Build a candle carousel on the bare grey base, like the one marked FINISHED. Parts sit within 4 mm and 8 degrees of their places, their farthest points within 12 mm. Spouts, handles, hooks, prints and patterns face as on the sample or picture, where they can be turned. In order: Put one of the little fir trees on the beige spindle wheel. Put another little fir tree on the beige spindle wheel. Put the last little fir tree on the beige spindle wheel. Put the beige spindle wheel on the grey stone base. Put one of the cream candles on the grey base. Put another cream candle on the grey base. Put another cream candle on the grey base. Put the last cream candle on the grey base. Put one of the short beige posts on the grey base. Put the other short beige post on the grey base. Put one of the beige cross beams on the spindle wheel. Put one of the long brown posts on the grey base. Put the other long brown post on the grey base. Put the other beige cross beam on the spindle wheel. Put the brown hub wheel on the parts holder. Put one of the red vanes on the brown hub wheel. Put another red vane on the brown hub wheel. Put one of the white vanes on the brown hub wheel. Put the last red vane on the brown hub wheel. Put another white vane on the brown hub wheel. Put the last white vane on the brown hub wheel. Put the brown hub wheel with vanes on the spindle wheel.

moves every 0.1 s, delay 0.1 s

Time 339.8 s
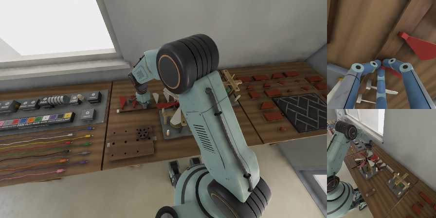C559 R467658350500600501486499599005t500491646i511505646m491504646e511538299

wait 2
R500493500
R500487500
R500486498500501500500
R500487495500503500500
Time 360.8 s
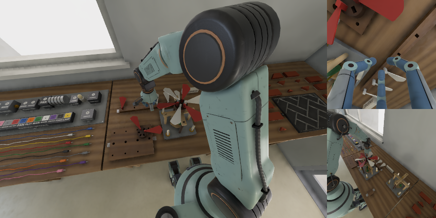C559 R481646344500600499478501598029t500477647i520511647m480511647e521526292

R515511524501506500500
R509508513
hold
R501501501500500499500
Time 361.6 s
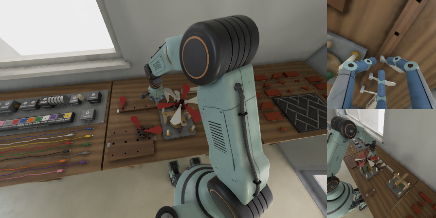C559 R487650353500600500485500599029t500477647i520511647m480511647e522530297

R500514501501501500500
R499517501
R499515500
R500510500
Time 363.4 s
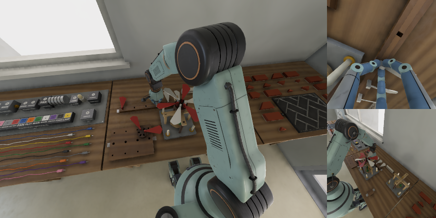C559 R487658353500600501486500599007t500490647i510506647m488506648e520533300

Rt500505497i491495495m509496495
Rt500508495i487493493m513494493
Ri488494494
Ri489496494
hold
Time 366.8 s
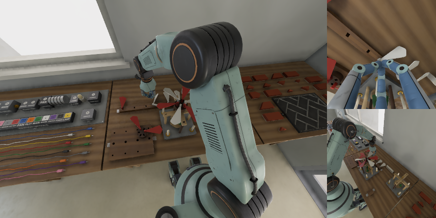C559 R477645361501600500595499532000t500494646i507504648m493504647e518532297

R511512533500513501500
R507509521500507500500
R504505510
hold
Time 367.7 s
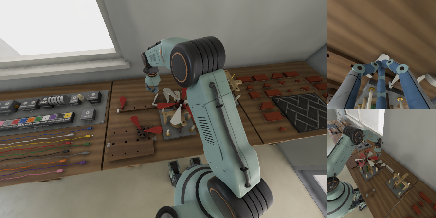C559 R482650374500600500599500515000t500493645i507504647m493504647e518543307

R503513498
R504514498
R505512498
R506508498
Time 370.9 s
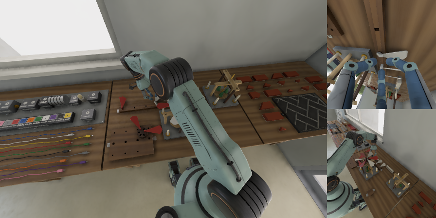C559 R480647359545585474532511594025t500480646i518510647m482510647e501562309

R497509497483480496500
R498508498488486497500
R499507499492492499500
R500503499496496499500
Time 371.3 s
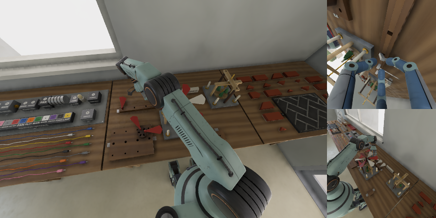C559 R479650357554578470513527595025t500480646i518510647m482510647e497573311

R500501500
hold
hold
R503505499501501501500
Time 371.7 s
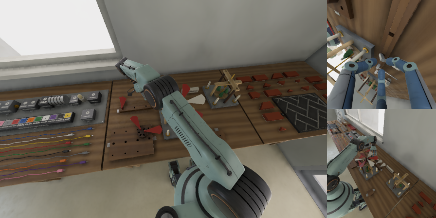C559 R479650357556577469511529595025t500480646i518510647m482510647e496576311

R505509497502502502500
R507510496
R507511495501501501500
R506510496
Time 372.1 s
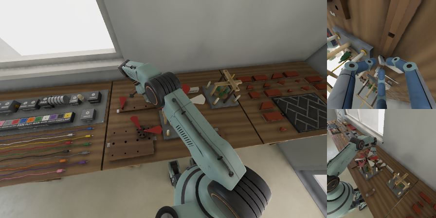C559 R482655356554579470513528595025t500480646i518510647m482510647e498572311

R505507497500501500500
R503504498
hold
hold
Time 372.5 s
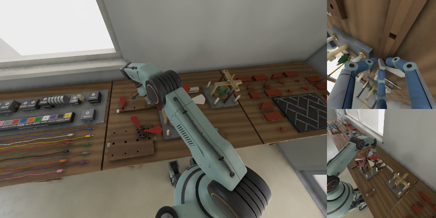C559 R483656355553579469514528595025t500480646i518510647m482510647e499571311

Rt500504500i495497499m504498500
hold
Rt500504501i495497500m504498500
Rt500504500i496497500m505497500
Rt500505500i496498500
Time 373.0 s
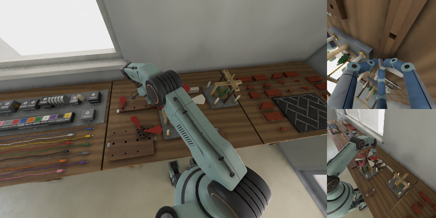C559 R483656355553579469514528595014t500484647i512507647m487508647e499571311

Rt500505500i495497500m505497500
Rt500505500m505497500
Rt500505500i500500499m501500499
Rt500501500i497499499m503499499
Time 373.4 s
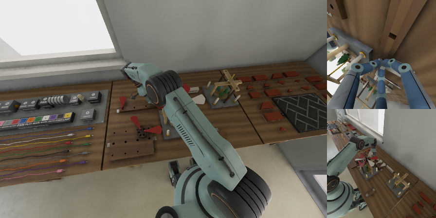C559 R483656355553579469514528595007t500490647i510506648m489506648e499571311

Rt500503498i492496496m507496496
Rt500505496i488494494m512494494
Rt500508495i487493492m514493492
Rt500507496i488494493
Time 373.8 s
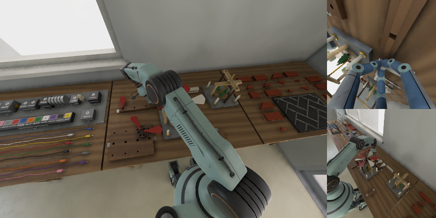C559 R483656355553579469514528595004t500491646i509504646m490505647e499571311

Ri488495493m513495493
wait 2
R500497500i487496494
R500493500
R501491499502500502500
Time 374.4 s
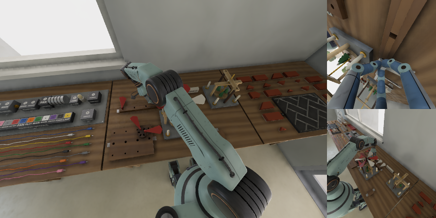C559 R483656355553579469514528595004t500491645i509504646m490505647e499571311

R501490498505500504500
R502490497508500508500
R502491496510500511500
R502492496512500512500
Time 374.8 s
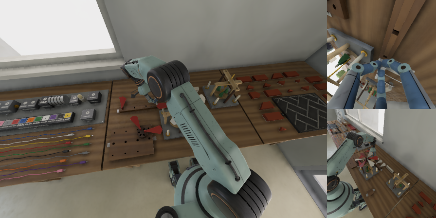C559 R484652354546586477511520597004t500491645i509504647m490505647e502560308

R502493497512500512500
R502493497512500512500t500506497i486497493
R502493497512500512500
R502494497512500512500
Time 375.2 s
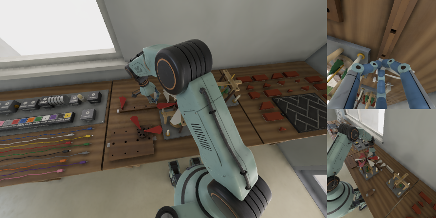C559 R484649353528596495509502600004t500492645i509504647m490505647e511538299

R502494497511500513500
R502493498511500513500
R502493497511500512500
R502493496510500510500
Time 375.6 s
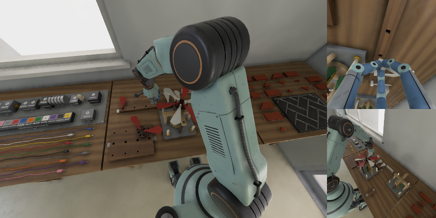C559 R484646353510599512510487599004t500492645i509504647m490505647e519527292

R502493497508500508500
R501496499504500505500
R500499500
Rt500505498m514496493
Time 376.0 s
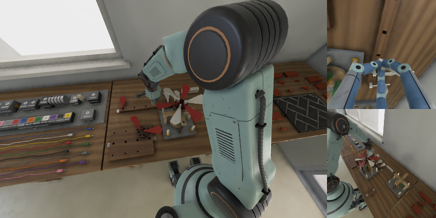C559 R484644352502598519511480597004t500492645i509504647m490505647e523523288

hold
R500500499
R498497496
R495494491500501500500
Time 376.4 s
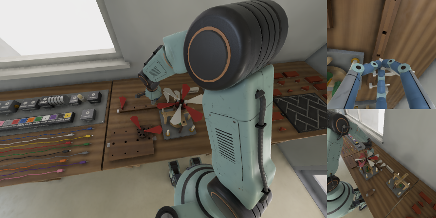C559 R484644351502598519511481597004t500492646i509504647m490505647e523523288

R490490480500503500500
R484487470500506500500
R480485462501508499500
R480485456501510499500
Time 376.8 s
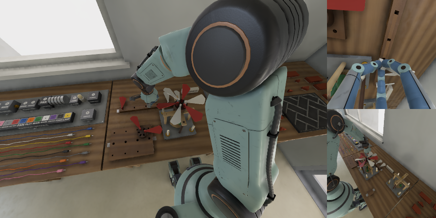C559 R478638339504598520519480596004t500492646i509504647m490505647e522518281

R483490453500512500500
R487498452500512500500
R488506452501511500500
R489511454501510500500t500504498i486498493
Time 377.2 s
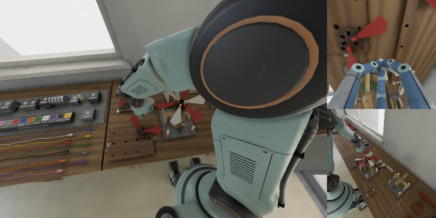C559 R472636321507598521533478592004t500492646i509504647m490505647e521515274

R491512462500507500500
R494511473499504500500
R496509484
R498507494
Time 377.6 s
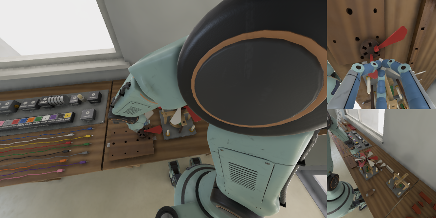C559 R468641306509597521541477588004t500492646i509505647m490505647e517515270

R500505499
hold
R500500500
Rm515496492
R500500500
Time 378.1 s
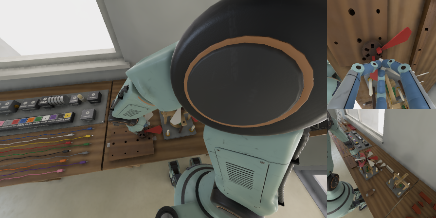C559 R468643305509598520541478588004t500492646i509505647m490505647e516515270

R500505500t500503498
R500510499i485498492
R499512499
R499512499
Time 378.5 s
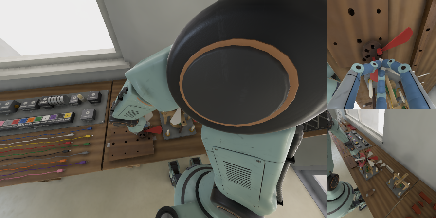C559 R468645305509598520541478588004t500491646i509505647m490505647e515516271

R500507500499500501500
hold
R500500500
Rt500503499
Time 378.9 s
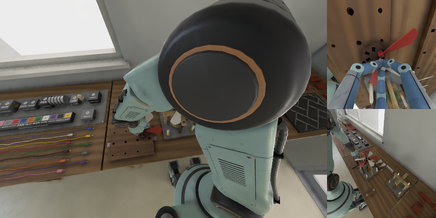C559 R468648305509598519541479589004t500491645i509505647m490505647e513518272

hold
hold
R500502500
R501504501
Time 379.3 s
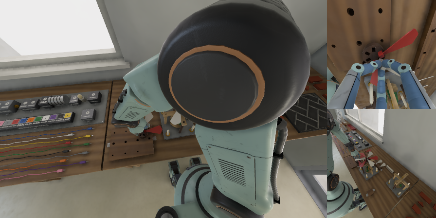C559 R468648305509598519541479589004t500491646i509505647m490505647e513518272

R501505501
R500505500
R500505500
R500507500i486498493
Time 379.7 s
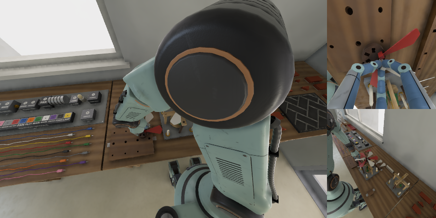C559 R468650305508598519541479589004t500491646i509504646m490505647e512518273

R500508500
R500506501t500506497i489494494m512494494
Rm512495493
hold
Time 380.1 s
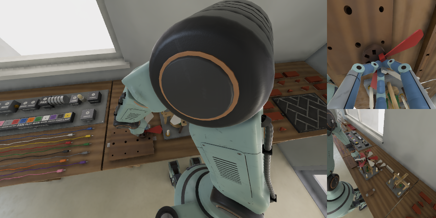C559 R468652305509598519541479589002t500494645i509504646m490503646e511519273

R500501500i488496494
Rm512496494
R500500500
R500495500
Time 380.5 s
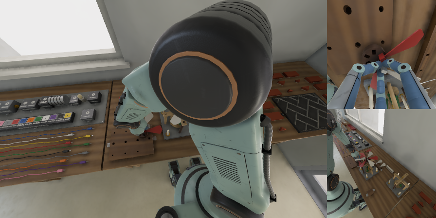C559 R468652305509598519541479589001t500494645i509503646m490503646e511519273

R500489500
R499484499
R498481499
R495483500501500499500
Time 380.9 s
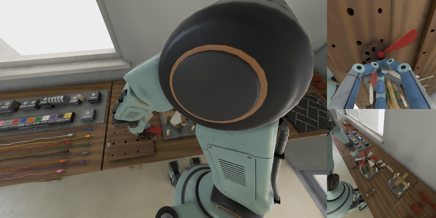C559 R468647305508598519541479589001t500494645i509503646m490503646e513517272

R493486501i487497494
R499493502
R507500504
R508507502
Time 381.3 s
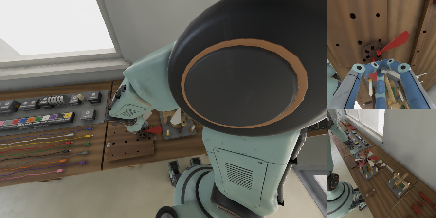C559 R467642306509598520541478588001t500494645i509503646m490503646e516516270

R504510500
R501508499
hold
Rm513497494
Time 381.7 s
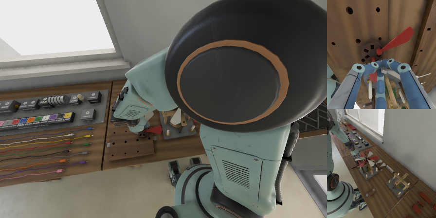C559 R469645306509598520541478588001t500494645i509503646m490503646e515516271

Ri487497493
R499501499
R498504498499499501500
R497508496497499502500
R498511497496499502500
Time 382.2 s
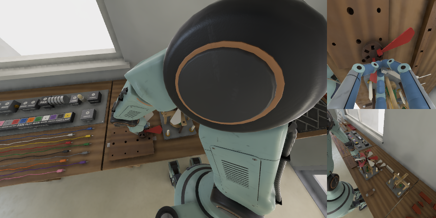C559 R468646305508598519540479589001t500494645i509503646m490503646e514517272

R499511500496499502500
R500507501
hold
hold
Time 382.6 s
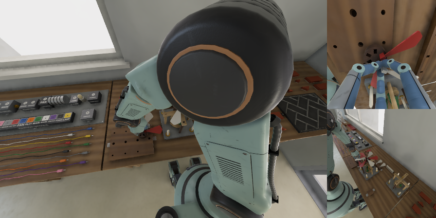C559 R468650305506599515540484590001t500494645i508503646m490503646e513518273

hold
hold
R500502499
R500503499
R500505499
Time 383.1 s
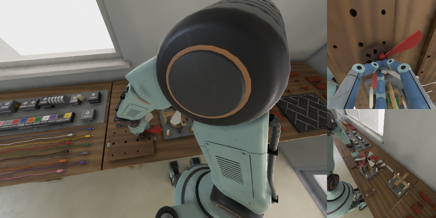C559 R468651304506599515540484590001t500494645i508503646m490503646e513518273

R500505500t500503498
R500505500i487497493
R500506500
R500507500
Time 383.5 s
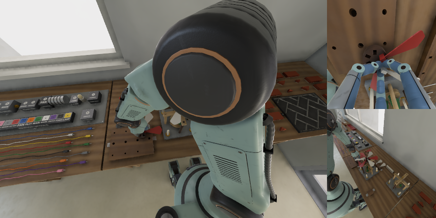C559 R467652304506599515540484590001t500494644i508503646m490503646e511519274

R501507501
R501506501
Ri488498494
hold
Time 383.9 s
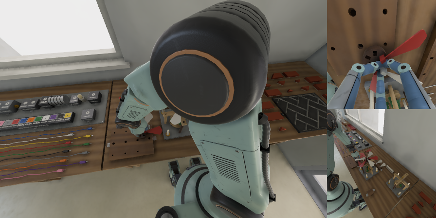C559 R467653304506599515540484590001t500494644i508503645m489503646e511520274

hold
R501498501
R501493501
R501486500
R501481501m514497493
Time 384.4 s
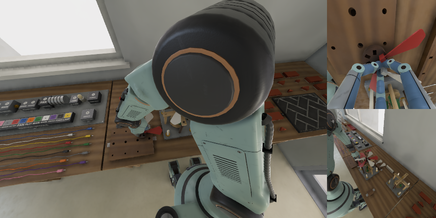C559 R468651304506599515540484590001t500494644i508503645m489503647e513518273

R502480503502500499500
R503483504503500498500
R499492500503501498500
R496502495503501498500
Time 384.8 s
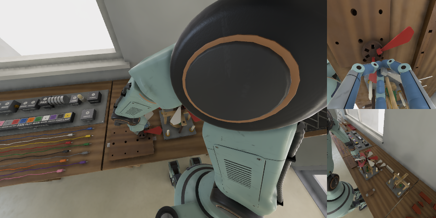C559 R468643306507598518540481590001t500494644i508503645m489503647e516516270

R496509495
R499511498502500499500m515498493
R500507500
R500502500i488498495
